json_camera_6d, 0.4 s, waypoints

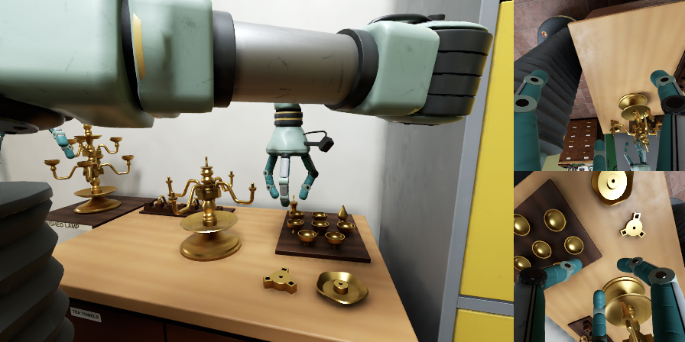R 68 53 538, 1 99 17, -96 6 -26, 55, tips 0 -35 146, 31 18 147, -30 17 147. L -481 -43 551, 30 95 4, -7 -2 100, 142, tips 0 82 147, 71 -41 147, -71 -41 147. Base. Camera 1198, -2 -98 -18
{"right": {"position": [0.068, 0.053, 0.538], "rotation": [0.264, 0.156, -0.952, -0.965, 0.055, -0.258], "gripper": 0.055, "thumb": [0.000, -0.035, 0.146], "index": [0.031, 0.018, 0.147], "middle": [-0.030, 0.017, 0.147]}, "left": {"position": [-0.481, -0.043, 0.551], "rotation": [-0.951, 0.302, -0.057, -0.067, -0.022, 0.998], "gripper": 0.142, "thumb": [0.000, 0.082, 0.147], "index": [0.071, -0.041, 0.147], "middle": [-0.071, -0.041, 0.147]}, "base": [0.000, 0.000, 0.000]}

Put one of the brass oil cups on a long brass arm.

{"right": {"position": [0.120, 0.125, 0.581], "rotation": [0.421, 0.148, -0.895, -0.907, 0.092, -0.412], "gripper": 0.055, "thumb": [0.000, -0.036, 0.147], "index": [0.031, 0.018, 0.147], "middle": [-0.031, 0.017, 0.147]}, "left": {"position": [-0.481, -0.042, 0.551], "rotation": [-0.951, 0.303, -0.058, -0.067, -0.021, 0.998], "gripper": 0.142, "thumb": [0.000, 0.082, 0.147], "index": [0.071, -0.041, 0.147], "middle": [-0.071, -0.041, 0.147]}, "base": [0.000, 0.000, 0.000]}
